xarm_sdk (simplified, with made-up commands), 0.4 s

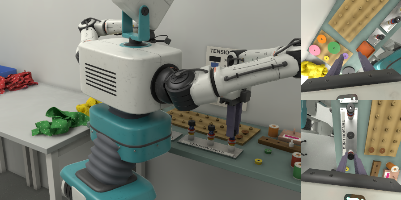R 338 -201 79, 0 0 -100, 99 12 0, 25. L 299 216 152, 0 -1 -100, -46 -89 1, 60. Base. Camera -616 -873 585, 62 72 -33, 76 -65 0
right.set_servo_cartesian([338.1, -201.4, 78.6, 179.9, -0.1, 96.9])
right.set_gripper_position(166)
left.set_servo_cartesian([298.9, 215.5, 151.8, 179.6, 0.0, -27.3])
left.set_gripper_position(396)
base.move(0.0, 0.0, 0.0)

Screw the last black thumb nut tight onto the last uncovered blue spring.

right.set_servo_cartesian([338.2, -201.3, 78.5, 179.9, -0.2, 79.5])
right.set_gripper_position(265)
left.set_servo_cartesian([299.0, 215.5, 151.7, 179.6, 0.0, -27.3])
base.move(-0.1, 0.0, 0.0)
